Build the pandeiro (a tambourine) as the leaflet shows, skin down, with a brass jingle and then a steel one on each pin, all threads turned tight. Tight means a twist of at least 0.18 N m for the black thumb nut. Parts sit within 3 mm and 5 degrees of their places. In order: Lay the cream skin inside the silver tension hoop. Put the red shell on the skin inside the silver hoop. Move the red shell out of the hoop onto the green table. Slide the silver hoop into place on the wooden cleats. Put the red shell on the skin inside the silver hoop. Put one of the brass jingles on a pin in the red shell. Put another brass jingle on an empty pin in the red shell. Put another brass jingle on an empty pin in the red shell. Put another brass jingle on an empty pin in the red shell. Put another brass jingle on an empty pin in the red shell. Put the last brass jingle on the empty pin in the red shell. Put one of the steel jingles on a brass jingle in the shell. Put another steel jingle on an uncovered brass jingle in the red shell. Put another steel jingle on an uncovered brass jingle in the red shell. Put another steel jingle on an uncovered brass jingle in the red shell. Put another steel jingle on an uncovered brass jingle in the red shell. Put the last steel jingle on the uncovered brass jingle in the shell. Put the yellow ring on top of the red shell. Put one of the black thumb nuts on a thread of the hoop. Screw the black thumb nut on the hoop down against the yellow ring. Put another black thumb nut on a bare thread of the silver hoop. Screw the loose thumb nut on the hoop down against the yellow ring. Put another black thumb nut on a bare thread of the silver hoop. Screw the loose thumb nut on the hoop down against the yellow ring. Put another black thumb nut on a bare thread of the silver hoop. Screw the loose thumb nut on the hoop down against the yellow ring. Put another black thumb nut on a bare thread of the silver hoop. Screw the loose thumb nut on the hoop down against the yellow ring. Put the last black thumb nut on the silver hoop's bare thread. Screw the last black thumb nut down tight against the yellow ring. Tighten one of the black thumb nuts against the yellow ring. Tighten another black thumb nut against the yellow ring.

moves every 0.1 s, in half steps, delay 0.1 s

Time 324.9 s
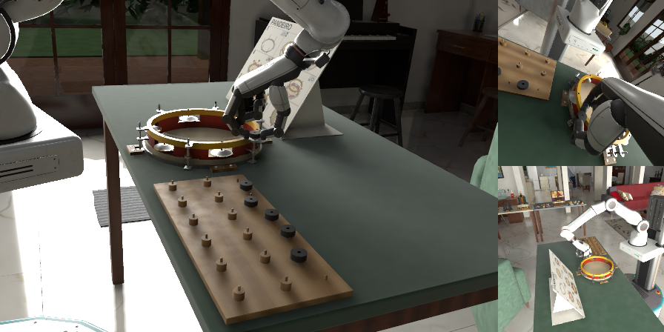C522 R510592514499600499400499502008t526546654i525586656m509564589r486561579l469560572e458479487

hold
R498498499500500500500
hold
hold
hold
R498498499501496498500t499506498
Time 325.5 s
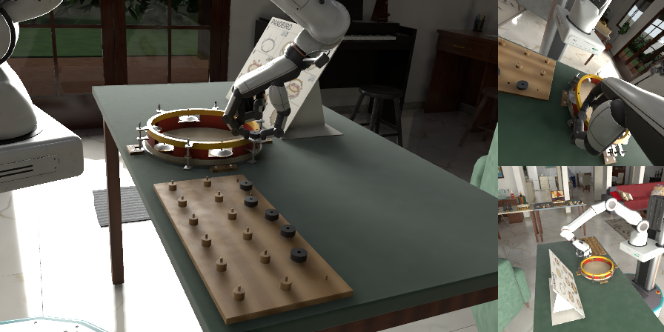C522 R510592514499600500400499502008t526546654i525586656m509564589r486561579l469560572e458479487

R500500500501490498500t500503499i501497499
R500500500500488500500t500499500i500501500
R500500500500486500500
R498500499500474500500t500498500i500501500
R496500499498456499500t500497500i500502500
